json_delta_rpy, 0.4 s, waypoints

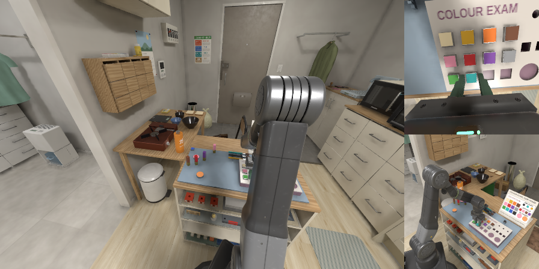R 474 118 60, 1 0 -100, 42 -91 1, 31. Base. Camera -96 53 639, 69 50 -52, 58 -81 0

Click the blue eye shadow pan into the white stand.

{"arm": {"position": {"x": 0.7, "y": 11.9, "z": 20.4}}, "base": {"forward": 0.1, "left": 0.1, "turn_left": 0.0}}
